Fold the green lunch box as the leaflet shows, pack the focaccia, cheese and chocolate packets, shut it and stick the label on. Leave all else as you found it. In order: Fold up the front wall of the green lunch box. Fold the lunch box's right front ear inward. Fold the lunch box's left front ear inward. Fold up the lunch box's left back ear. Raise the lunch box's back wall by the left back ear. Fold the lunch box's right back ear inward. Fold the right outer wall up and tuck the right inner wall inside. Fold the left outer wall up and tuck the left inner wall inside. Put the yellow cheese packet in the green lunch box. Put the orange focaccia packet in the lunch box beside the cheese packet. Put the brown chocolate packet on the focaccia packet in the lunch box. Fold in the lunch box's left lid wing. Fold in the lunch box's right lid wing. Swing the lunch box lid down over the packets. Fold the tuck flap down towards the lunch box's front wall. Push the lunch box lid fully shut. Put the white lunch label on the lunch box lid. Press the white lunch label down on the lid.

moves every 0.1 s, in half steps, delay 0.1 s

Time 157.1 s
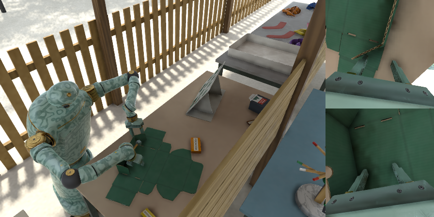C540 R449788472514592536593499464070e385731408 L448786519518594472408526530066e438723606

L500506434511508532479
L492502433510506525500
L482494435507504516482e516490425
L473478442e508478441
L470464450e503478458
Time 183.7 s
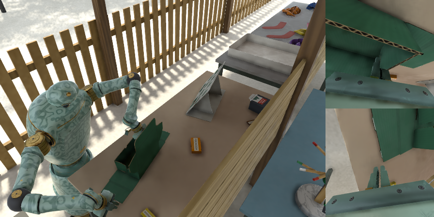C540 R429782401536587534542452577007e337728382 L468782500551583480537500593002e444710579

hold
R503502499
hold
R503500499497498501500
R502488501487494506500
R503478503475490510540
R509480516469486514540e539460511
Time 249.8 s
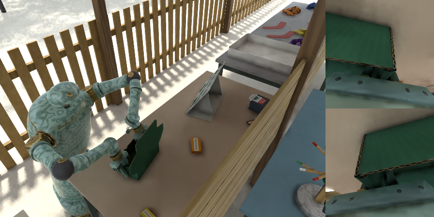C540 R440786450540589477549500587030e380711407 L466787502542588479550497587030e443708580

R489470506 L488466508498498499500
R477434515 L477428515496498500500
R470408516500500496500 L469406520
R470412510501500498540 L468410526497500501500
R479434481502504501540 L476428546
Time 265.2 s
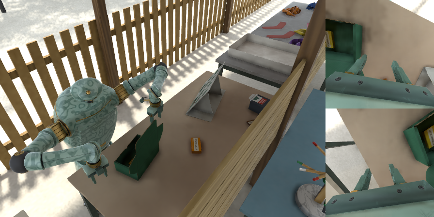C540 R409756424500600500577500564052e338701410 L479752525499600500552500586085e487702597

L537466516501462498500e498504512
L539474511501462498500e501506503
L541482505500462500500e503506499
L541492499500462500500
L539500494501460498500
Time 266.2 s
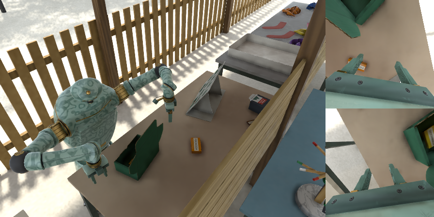C540 R409757424500600500577500564052e338701410 L501747524499600501481499598091e490705594

L544526476499462497500
L544526476501462498500
L542526475500462500500
L542526475498462499500
L542526475499462497500
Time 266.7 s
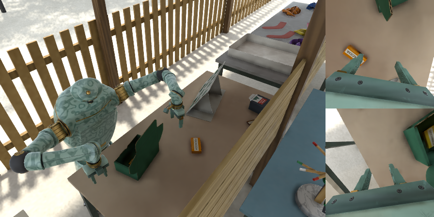C540 R409757424500600500577500564052e338701410 L511753518499600501451499587091e492708588

L542526475501462498500
L542526475500462500500
L544526476498462499500
L544526476498462499500
L542526475499462497500
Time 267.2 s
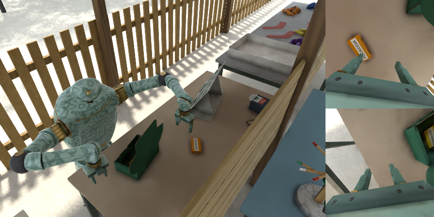C540 R409757424500600500577500564052e338701410 L522761511499600500424499565091e494711578

L542526475501462498500
L542526475501462498500
L542526475500462500500
L544526476498462499500
L541524477498464499500
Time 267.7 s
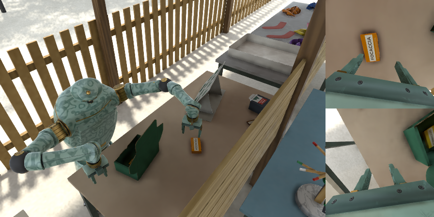C540 R409757424500600500577500564052e338701410 L533768505499600501406499535091e495716566

L525514486499478497500
L508504495
hold
L498498499500500500500
hold
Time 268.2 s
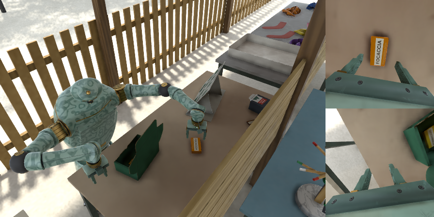C540 R409756424500600500577500564052e338701410 L539772501500600500402500519091e495718560

hold
L504524500500488500497
L508548497500478500496
L508562497500480500497
L505558498500488500500
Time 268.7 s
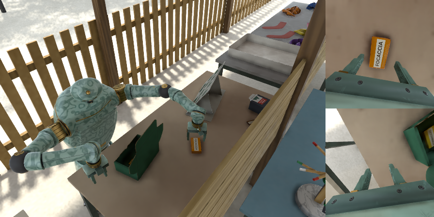C540 R409757424500600500577500564052e338701410 L540777501500600500401500511087e495721558

L502556501498496499497
L500552500
L499532502501500498497
L499510502
hold
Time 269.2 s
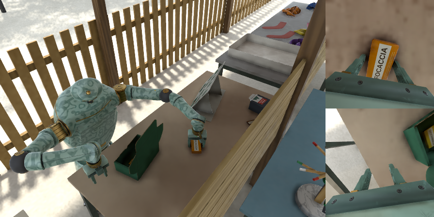C540 R409757424500600500577500564052e338701410 L541790500500600500400500506079e496728558

hold
L500498500500500500497
L500498500500500500496
L498498499500500500497
hold
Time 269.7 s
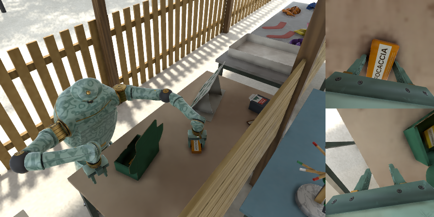C540 R409757424500600500577500564052e338701410 L541790500500600500400500506075e496728557

L499498502500500500497
hold
L499498502500500500497
hold
L500500500500500500497
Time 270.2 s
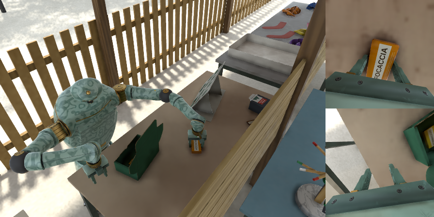C540 R409757424500600500577500564052e338701410 L541790500500600501400500506067e496728557

hold
L497498501498500499497
L497498501
L499498502500500500497
hold
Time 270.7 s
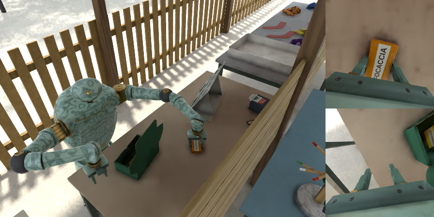C540 R409757424500600500577500564052e338701410 L541790500500600500400500506061e496728558

hold
hold
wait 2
L496458500
L490416503
L485394505
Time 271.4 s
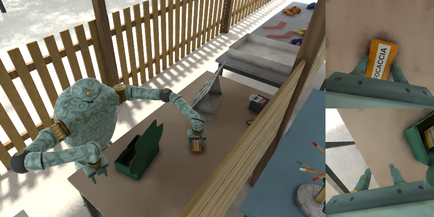C540 R409757424500600500577500564052e338701410 L540788500500600500400500506060e496727558

L480402507
L470420512500508500500
L459440518500516500500
L442462529499526502500
L431478535499534502500
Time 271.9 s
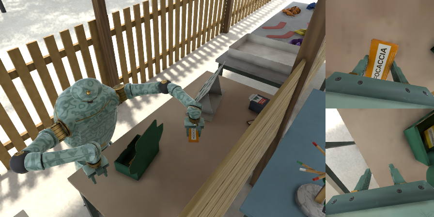C540 R409757424500600500577500564052e338701410 L534765503501600500401501511060e495715565

L423490539500538500500
L420496540502538501500
L418498541501540503500
L418498541501540503500
L418498541499538502500
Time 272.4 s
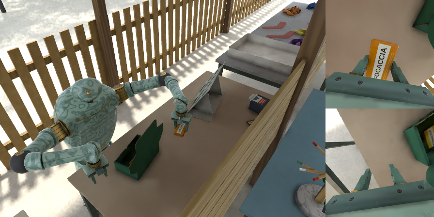C540 R409757424500600500577500564052e338701410 L515762513501600500410501543060e494713583

L418498541499538502500
L418498541501540503500
L418498541502540501500
L418498541500540500500
L418496541499540502500
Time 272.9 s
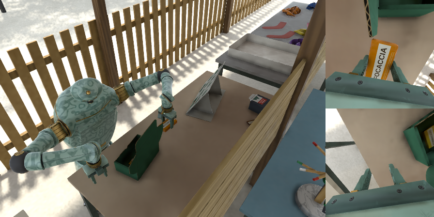C540 R409757424500600500577500564052e338701410 L494762523501600500430500571060e492714596

L418498541501538503500
L419498537502538501500
L426498525502540501500
L432498510501540503500
L442500489499540502500
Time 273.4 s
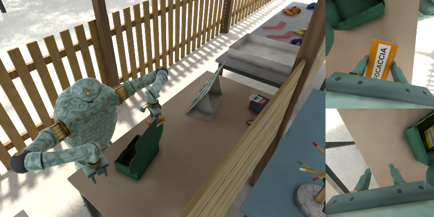C540 R409757424500600500577500564052e338701410 L474762533501600500458500591060e489715603

L451500471499540502500e510476457
L460500448499540502500
L468498432500538500500
L475500420500538500500
L480500413500538500500
